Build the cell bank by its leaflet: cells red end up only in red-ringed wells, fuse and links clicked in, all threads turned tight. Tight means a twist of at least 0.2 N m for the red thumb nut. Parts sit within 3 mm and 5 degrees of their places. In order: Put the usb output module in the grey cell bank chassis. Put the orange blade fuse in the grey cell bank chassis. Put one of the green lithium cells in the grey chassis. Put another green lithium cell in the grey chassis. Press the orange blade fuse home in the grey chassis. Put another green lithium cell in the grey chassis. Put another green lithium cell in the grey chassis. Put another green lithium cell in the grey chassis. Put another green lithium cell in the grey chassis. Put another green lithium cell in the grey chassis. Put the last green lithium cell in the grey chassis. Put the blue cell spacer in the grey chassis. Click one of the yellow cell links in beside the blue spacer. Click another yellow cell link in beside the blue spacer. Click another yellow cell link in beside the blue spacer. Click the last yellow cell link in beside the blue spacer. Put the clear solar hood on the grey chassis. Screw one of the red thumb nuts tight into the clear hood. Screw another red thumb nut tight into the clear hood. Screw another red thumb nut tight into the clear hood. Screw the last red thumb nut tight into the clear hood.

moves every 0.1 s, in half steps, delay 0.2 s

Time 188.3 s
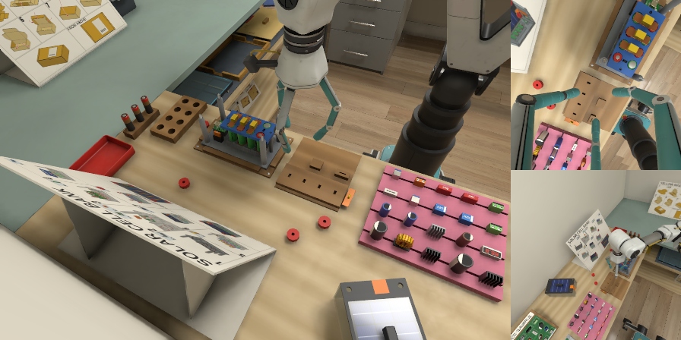C553 R514616359500600501555500583065t500461699i534520699m466519699e484564439

R582582442498440498500
R553578464498460500500
R526554483
R513528494
R506510499
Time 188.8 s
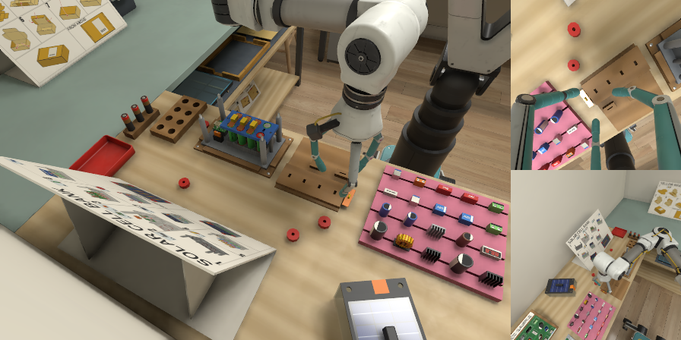C553 R536630341500600501506499600066t500461699i534520699m466519699e486571417

hold
hold
hold
Ri516509501
hold
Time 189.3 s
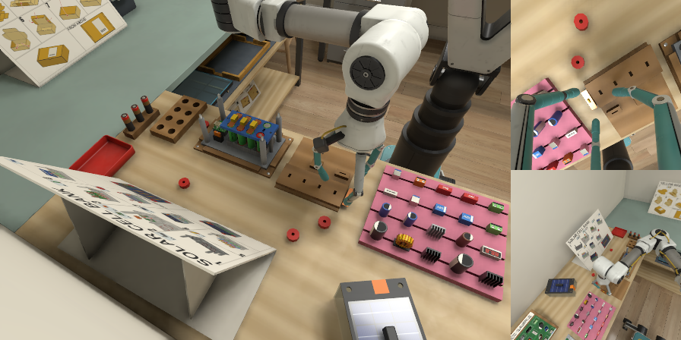C553 R537634340500600500502500600066t500461699i534520699m466519699e487573416

Ri516509500
Ri516509499
Ri516509498
Ri516509497
Ri516509496
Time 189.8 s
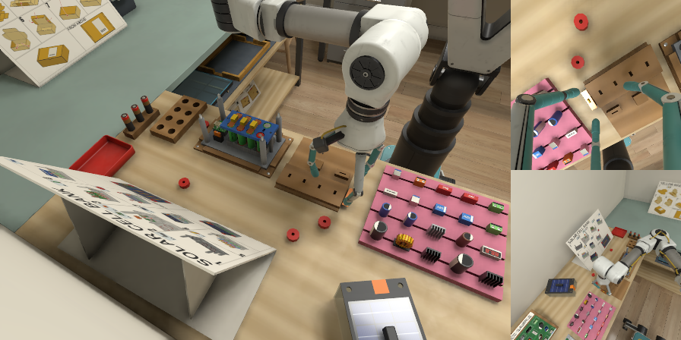C553 R537634340500600500502500600083t500461699i557533700m466519699e487573416

Ri516509496
Ri513508496
Ri510506497
Ri508505498
hold
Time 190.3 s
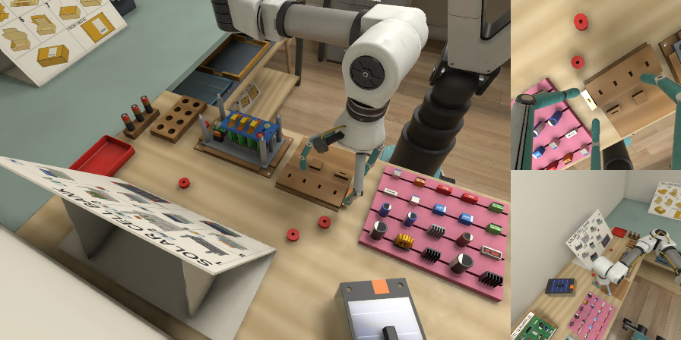C553 R537634340500600500502500600101t500461699i579546695m466519699e487573416

Ri505503499
Ri505503499
Ri500500502
Ri505503499
Ri506503498
Ri508505497
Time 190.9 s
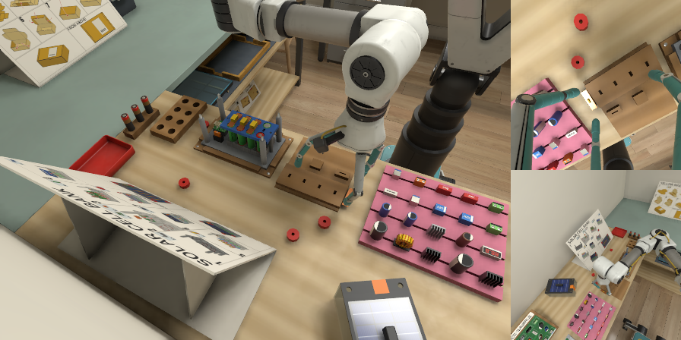C553 R537634340500600500502500600109t500461699i590552693m466519699e487573416

Ri507504497
Ri506503498
Ri506503497
Ri505503498
Ri505503497
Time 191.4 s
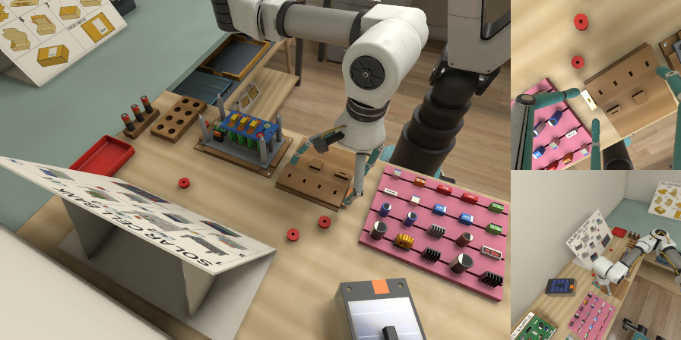C553 R537634340500600500502500600117t500461699i601558689m466519699e487573416

Ri505503498
Ri505503497
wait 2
R504522500500498500500
R504544500
R506552501
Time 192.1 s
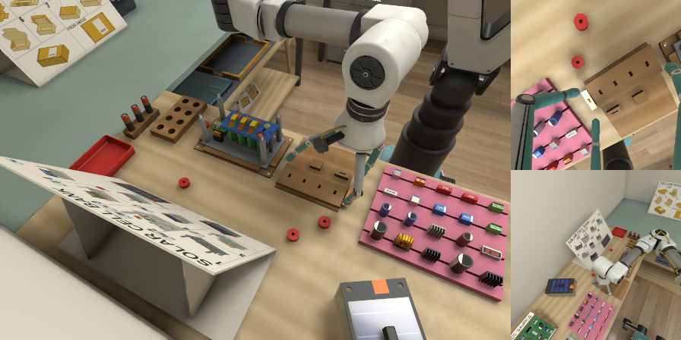C553 R537634340500600500502500600124t500461699i610563684m466519699e487573416

R504542500
R504524500
hold
hold
hold
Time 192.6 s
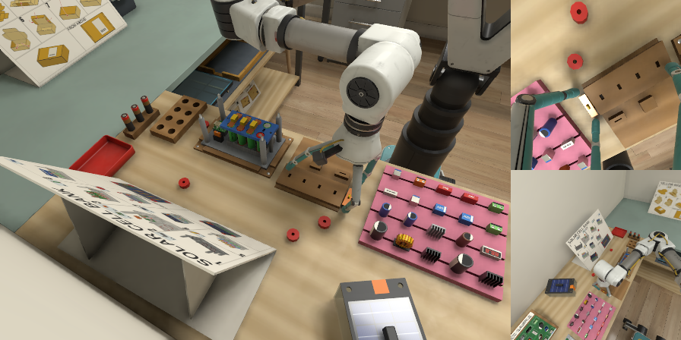C553 R537642340500600500501500600124t500461699i610564684m466519699e487577416

hold
Rt500504500m504498500
hold
Rt500504500m504498500
Rt500504500m504498500
Rt500504500
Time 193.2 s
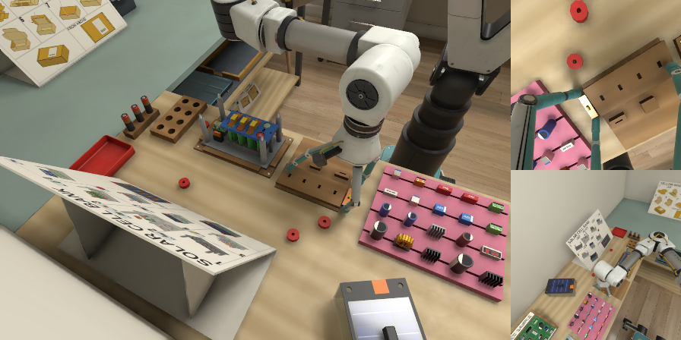C553 R537643340500600500501500600120t500464700i610564684m469518700e487577416

Rt500504500m503498500
Rt500504500m504497500
Rt500505500m504496499
Rt500505499m504494499
Rm503494499
hold
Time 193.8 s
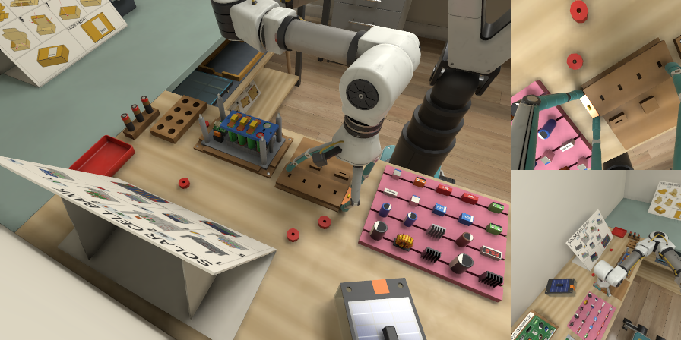C553 R537643340500600500501500600116t500468700i610564684m472518700e487577416

hold
R502488500
R500474500502500502500
R485454490508500515500
R466442480518498534500e515444425
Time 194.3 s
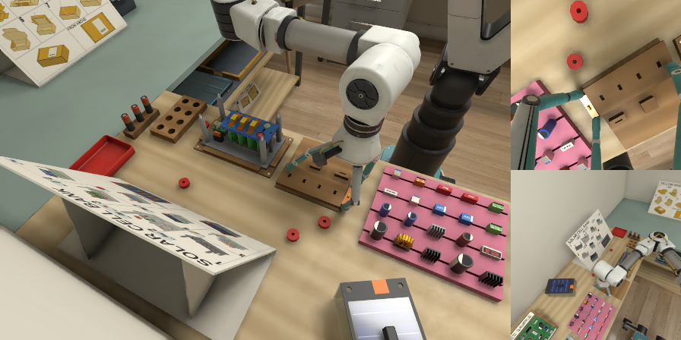C553 R537643340500600500501500600116t500468700i610564684m471517700e487577416

R435448458534494565500e541400366
R406462442549494591500e575362322
R383484433559494608500e614356299
R373502434561494612500e646378299
R386518445548494597500e646416333
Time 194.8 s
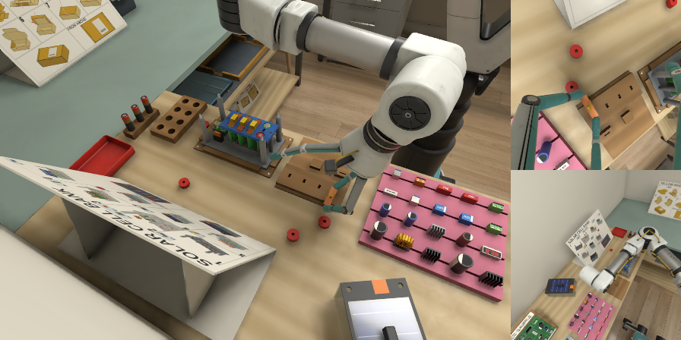C553 R524634335466592519501480598116t500468700i610564684m471517700e492564398

R410530461534494571500e624456374
R442524477517496542500e582484424
R469516490507498521500
hold
hold
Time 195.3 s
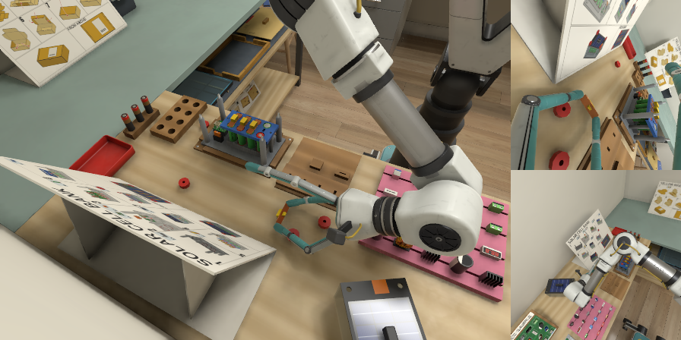C553 R504636327426555539516457589116t500468700i610564684m471517700e517547366

hold
hold
hold
R504506502
R504514502
R502518502
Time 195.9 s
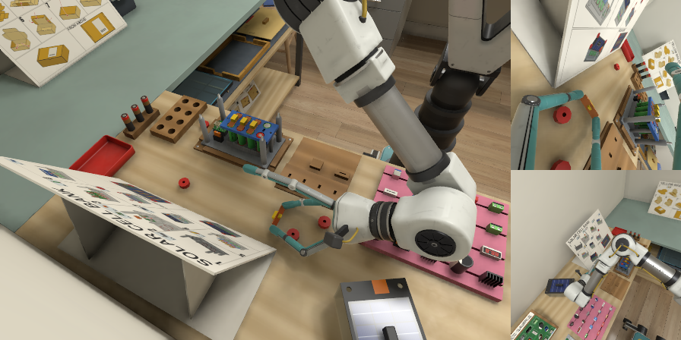C553 R502637326424552539517457589116t500468700i610564684m471517700e519547365

R502516500
R502510500
hold
hold
hold
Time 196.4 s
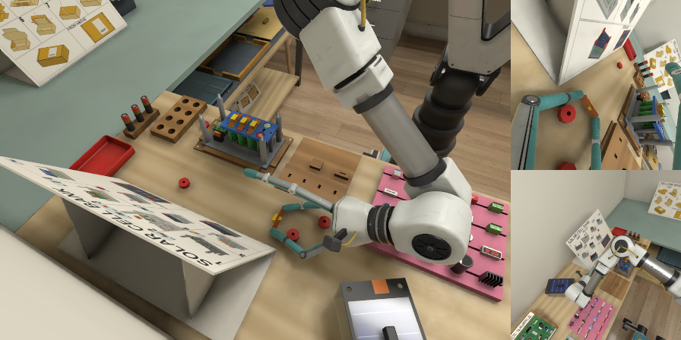C553 R502640327424552539517457589116t500468700i610564684m471517700e520549364

Rt500496500i495497504m496502500
Rt500495500
Rt500495500i495497503m495503500
Rt500495500i495497503
Rt500495500i495497503m497502500
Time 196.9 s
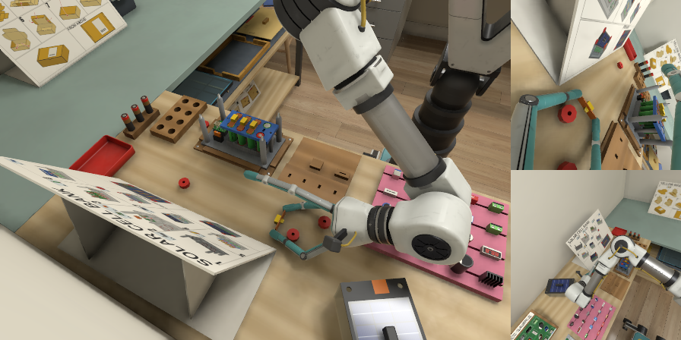C553 R502641327424552539517457589118t500464700i606561688m468519700e520550364

Rt500495500i495497503m497501500
Rt500494500i495497503
Rt500494500i495497503m498499500
Ri495497503m499498501
Ri495497503m501498501
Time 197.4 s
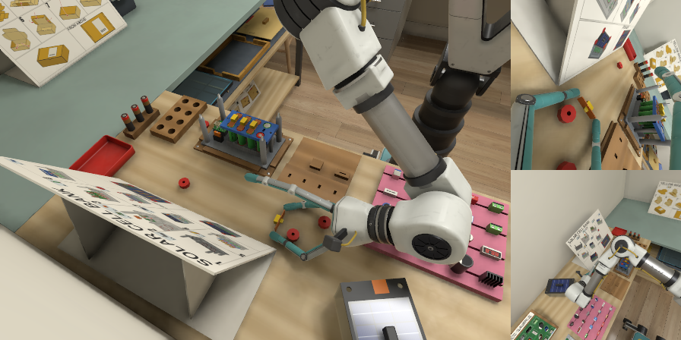C553 R502640327424552539517457589116t500461699i599557692m465521700e520549364

Rt500497501i495497503m502497501
Ri494497503m502497500
Rt500498501i494497503m501498499
Ri494497503m500500499
R504496500i495497503m499502500
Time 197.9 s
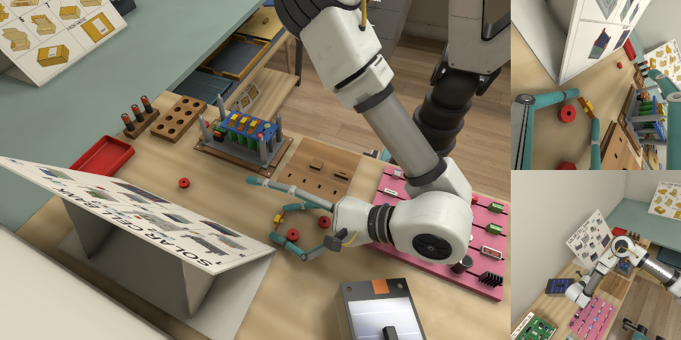C553 R502640327424552539517458589108t500460699i591552697m467518701e520549364

R506488501t500497500i495497502m499502500
R510476497t500496500i494497502
R515464496i494497502
R515462496t500501500i494497502m499501500
R510474497t500503500i495496502
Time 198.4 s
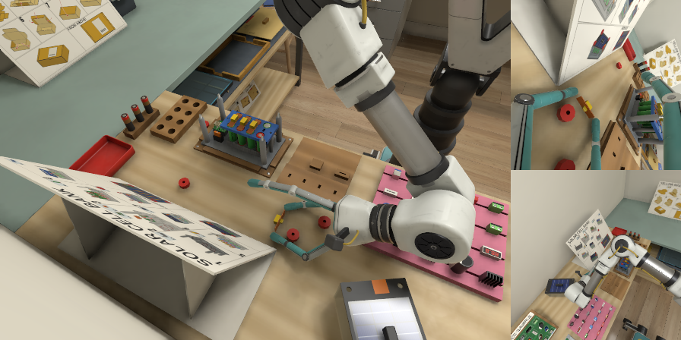C553 R502638326424552539516457589105t500457700i582547700m467519700e520549364

Ri495496502
Ri494497502
Ri494497502
Ri494497502
R502496502494502497500t500503500i508504496m503498500
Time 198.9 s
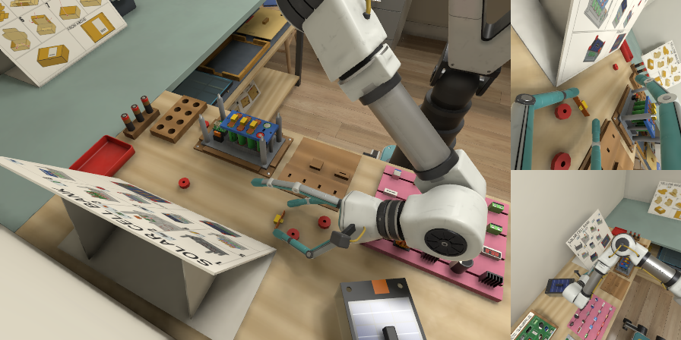C553 R504635326424552539516457589097t500459700i573542703m466520700e520546364

R498488504467516476500t500509500i505503495m508495499
R491478507436532450500t500512500i501500496m511493500e399456616
R485472510416548429500t500512500i494496498m511494500e366458671
R482472512409558418500t500511500i491495500m509495500e360484704
R480476512416566411500t500505500i491495500e372520716
